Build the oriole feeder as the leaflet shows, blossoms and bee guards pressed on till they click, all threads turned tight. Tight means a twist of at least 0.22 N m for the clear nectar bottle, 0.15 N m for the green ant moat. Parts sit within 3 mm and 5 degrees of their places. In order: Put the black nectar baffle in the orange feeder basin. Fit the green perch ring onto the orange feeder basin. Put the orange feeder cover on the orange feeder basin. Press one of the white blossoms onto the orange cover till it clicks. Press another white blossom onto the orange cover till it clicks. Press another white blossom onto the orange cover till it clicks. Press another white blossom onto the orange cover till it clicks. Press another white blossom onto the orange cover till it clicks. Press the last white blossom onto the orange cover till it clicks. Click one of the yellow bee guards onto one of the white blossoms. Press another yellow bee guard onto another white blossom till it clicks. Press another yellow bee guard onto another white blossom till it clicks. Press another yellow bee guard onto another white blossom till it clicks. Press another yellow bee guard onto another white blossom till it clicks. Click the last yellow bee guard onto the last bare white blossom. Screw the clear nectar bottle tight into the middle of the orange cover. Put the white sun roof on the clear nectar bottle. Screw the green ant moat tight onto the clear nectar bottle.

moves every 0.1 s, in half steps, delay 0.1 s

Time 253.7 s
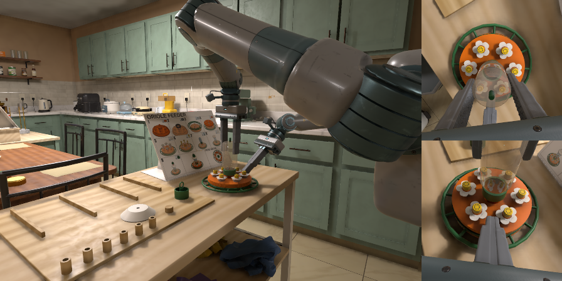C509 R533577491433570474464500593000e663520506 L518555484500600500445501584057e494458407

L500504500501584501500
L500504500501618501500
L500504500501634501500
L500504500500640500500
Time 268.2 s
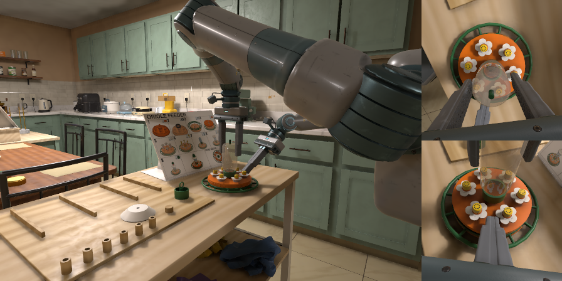C509 R533577491433570474464500593000e663520506 L518556484500600500432500574068e493460408

hold
hold
L500500497500508500500
L500500497500546500500
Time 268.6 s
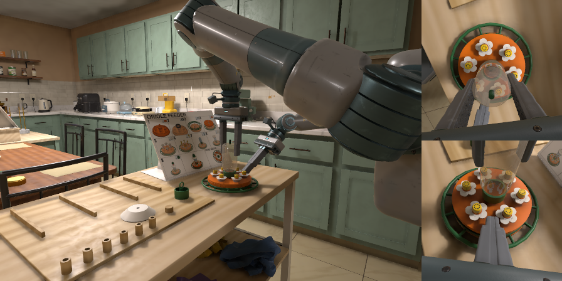C509 R533577491433570474464500593000e663520506 L518557484500600500432500573056e493460408

L500500497500588500500
L500500497500620500500
L499500499500636500500
L499500499500642500500
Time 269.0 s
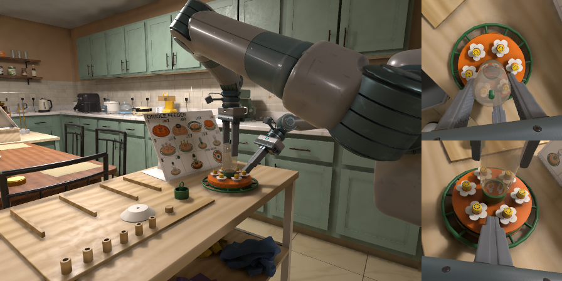C509 R533577491433570474464500593000e663520506 L519557484500600500472500596056e491463408

L499500499500644500500e479538502
L499500499500644500500
L499500499500644500500
L500500500500644500500
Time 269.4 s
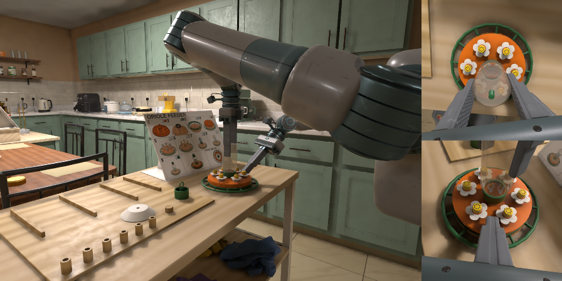C509 R533577491433570475464500593000e663520506 L518557484500600500549500587056e487468407

L500500500500644500500
L500500500500644500500
L501500499500644500500e489534503
L501500499500644500500
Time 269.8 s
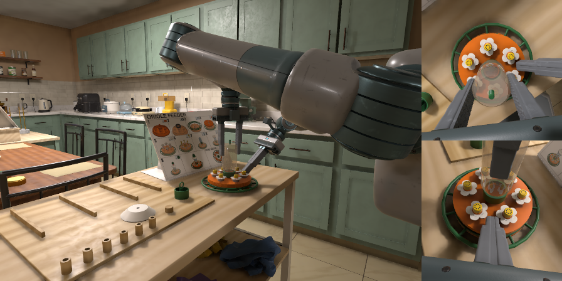C509 R533577491433570475464500593000e663520506 L518557484500600500597500526056e484474408

L501500499500644500500
L501500499500644500500e493528505
L501500499500644500500
L503500497500644500500
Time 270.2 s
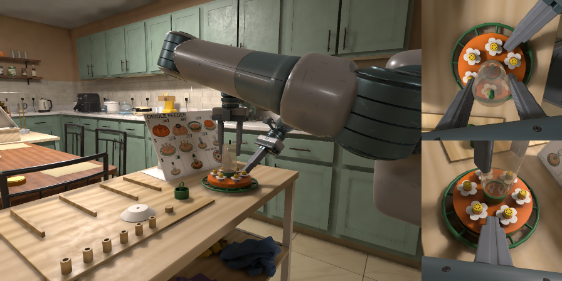C509 R533577491433570474464500593000e663520506 L518557484500600500586500449056e482479408

L504500498500646500500
L504500498500646500500e496524504
L504500498500646500500
L503500497500644500500
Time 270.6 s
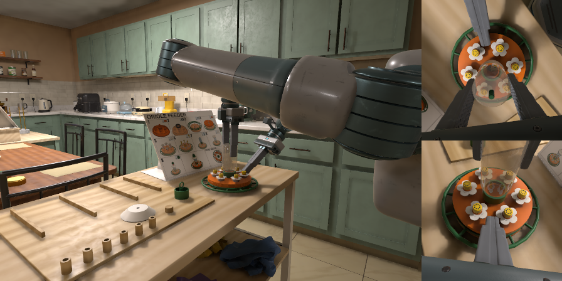C509 R533577491433570474464500593000e663520506 L518557484499600500523500403056e481482408

L503502497500644500500
L503502497499644499500
L503502497500644500500e497520503
L503500497500644500500
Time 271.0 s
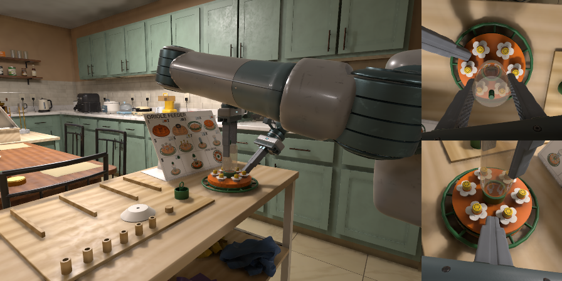C509 R533577490433570474464500593000e663520506 L518557484500600500447500415056e480486408

L503500497500646500500
L501500499500646500500
L501500499500638500500
L501500499500600500500
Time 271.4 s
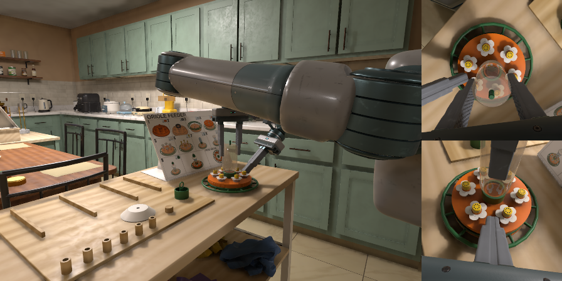C509 R533577491433570474464500593000e663520506 L518557484500600500402500480056e479489408

hold
L501500499500524500500
hold
hold
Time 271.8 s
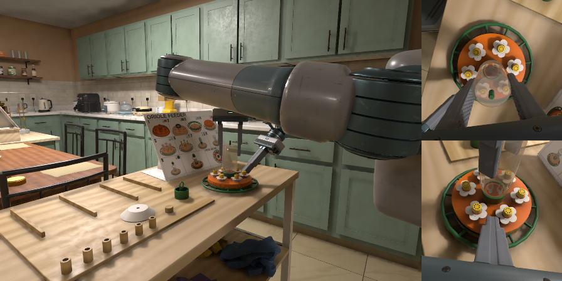C509 R533577491433570475464500593000e663520506 L518557484500600500401500513056e479491408

hold
hold
L500500497500500500513
hold
hold
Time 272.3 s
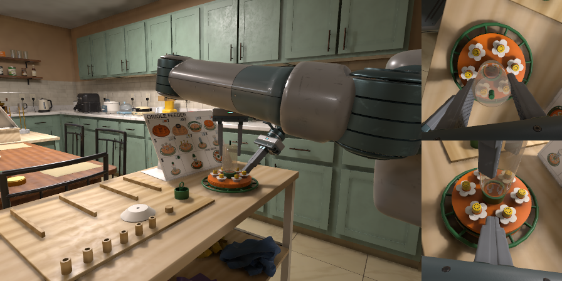C509 R533577491433570474464500593000e663520506 L518557484500600500401500514056e479491408

hold
L499498499500478500500
L499498499500436500500e503490500
L500498500500400500500
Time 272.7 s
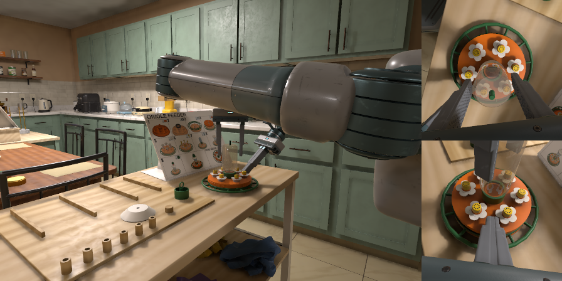C509 R533577491433570474464500593000e663520506 L518558484500600500401500512069e479491408

L501498499500376500500
L501498499500368500500
L500500497500364500500
L500498497500364500500e504484498
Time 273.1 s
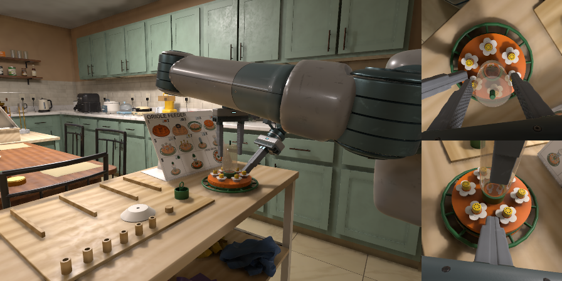C509 R533577491433570474464500593000e663520506 L518557484500600500412500453069e479488408

L499498499500364500500
L499498499501364501500
L500498500503364500500
L500500497501364499500e506480500
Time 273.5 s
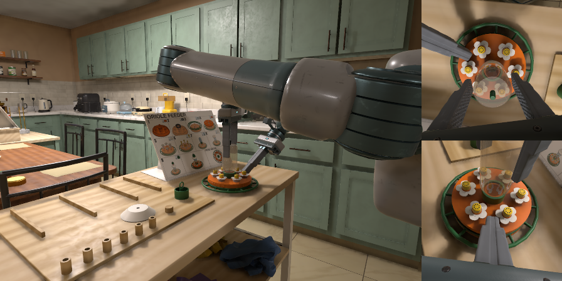C509 R533577491433570474464500593000e663520506 L518557484500600500467500405069e480485408

L500498497501364499500
L499498499500364500500
L501498499500364500500
L500498500500364500500
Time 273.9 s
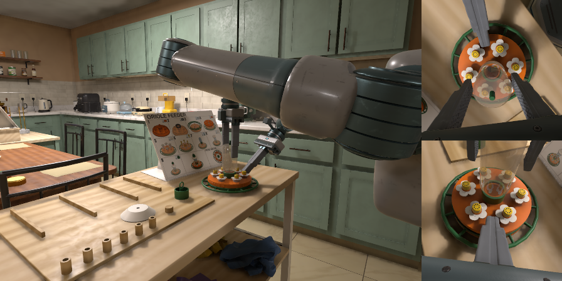C509 R533577491433570474464500593000e663520506 L518557484500600500541500409069e481482408

L501498499500364500500
L500500497500386500500
L500500497500426500500
hold
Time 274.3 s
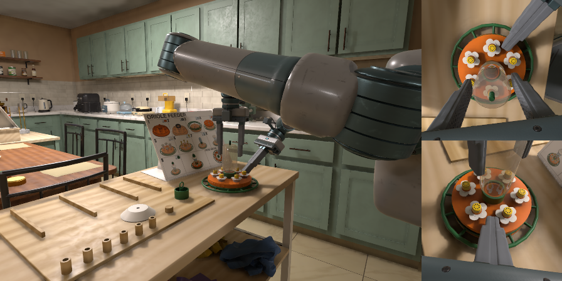C509 R533577491433570474464500593000e663520506 L518557484500600499591500460069e482479408

hold
L499498499501496501484
hold
hold
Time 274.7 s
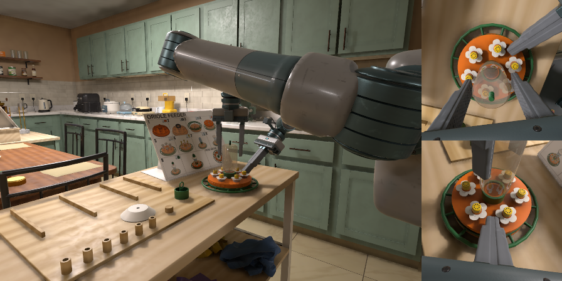C509 R533577491433570474464500593000e663520506 L518557484500600500597500475057e482478408

hold
L501498499500522500496
L500498497500560500500e499508501
L500498497500596500500
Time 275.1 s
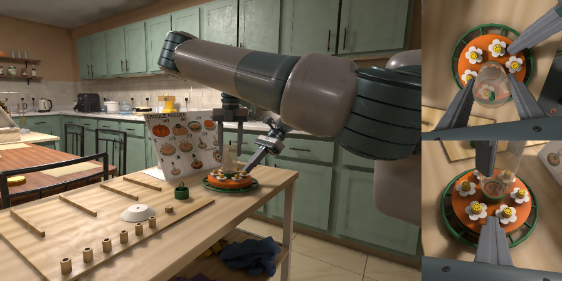C509 R533577491433570474464500593000e663520506 L518558484500600500595500469057e482479408

L499500499500618500500
L499500499500626500500
L499500499500630500500
L499500499500630500500
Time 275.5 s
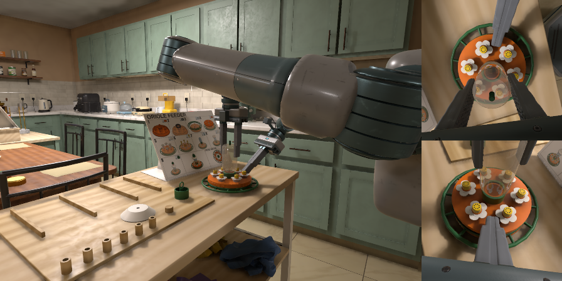C509 R533577491433570474464500593000e663520506 L519558484500600500559500419057e481481408

L499500499500632500500e496520502
L499500499500632500500
L500500500500632500500
L500500500500624500500
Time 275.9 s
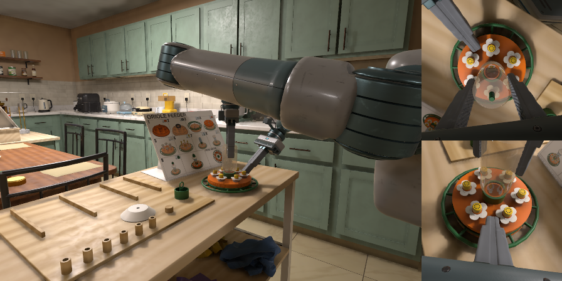C509 R533577491433570475464500593000e663520506 L518558484500600500490500401057e480484408

L500500500500614500500
L501500499500600500500
L501498499500584500500
L501498499500564500500
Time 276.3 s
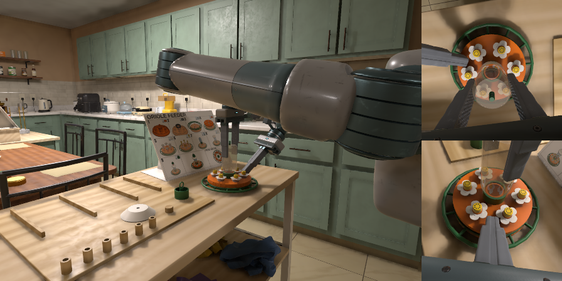C509 R533577491433570474464500593000e663520506 L518558484500600500434500425057e479487408

L501498499500548500500
L501498499500532500500
hold
L501498499500508500500
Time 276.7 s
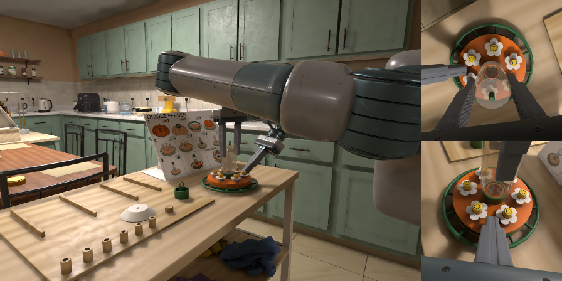C509 R533577491433570474464500593000e663520506 L518558484500600500417500445057e479489408

hold
hold
hold
L503498497500506500500
L501498496500510500500
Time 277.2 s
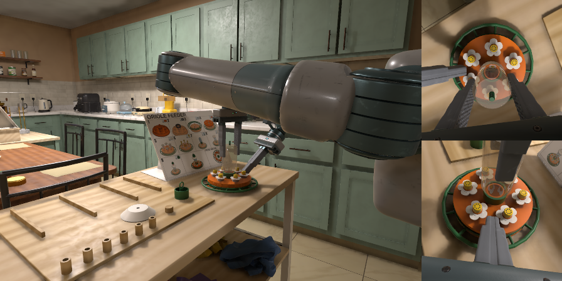C509 R533577491433570474464500593000e663520506 L518558484500600500416500446057e479489408

L501498496500510500500
hold
L500498497
hold
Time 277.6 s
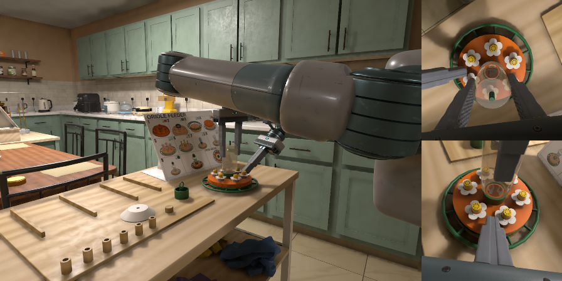C509 R533577491433570474464500593000e663520506 L518558484500600500414500450057e479489408

hold
L500498497500506500500
L500498497500510500500e503496503
L500498497500510500500
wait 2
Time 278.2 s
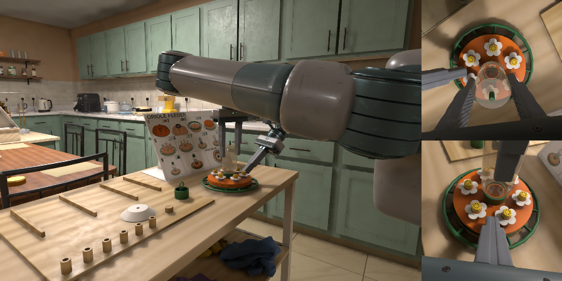C509 R533577491433570474464500593000e663520506 L518558484500600500412500452057e479488408

hold
L500498497500504500518
hold
L500498497
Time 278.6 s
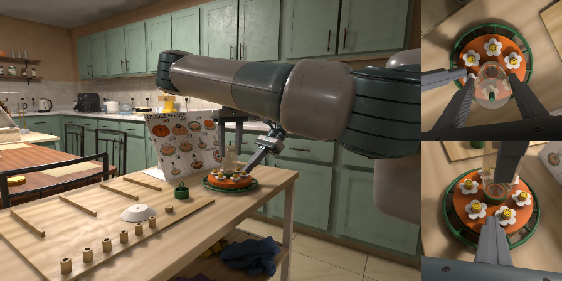C509 R534577490433570474464500593000e663520506 L519558484500600500412500453075e479488408

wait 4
L499500499
hold
hold
L500494500
L500486500
